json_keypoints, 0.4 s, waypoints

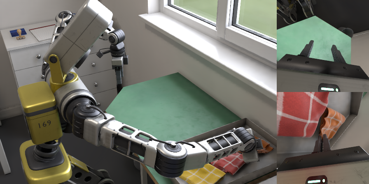R 624 -388 37, 62 29 -73, 33 75 58, 4. L 343 225 150, 0 0 -100, 50 87 0, 60. Base. Camera -146 -1078 875, 35 79 -50, 90 -43 -5
{"right": {"points": [549.3, -423.3, 123.7, 620.2, -397.5, 29.6, 628.2, -379.4, 43.8]}, "left": {"points": [342.4, 224.8, 269.5, 362.7, 259.3, 149.4, 322.6, 189.7, 149.6]}, "base": [0.0, 0.0, 0.000]}

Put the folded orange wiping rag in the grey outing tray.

{"right": {"points": [550.9, -430.4, 123.8, 621.5, -404.4, 29.8, 628.1, -388.9, 41.2]}, "base": [-0.2, 0.0, 0.000]}
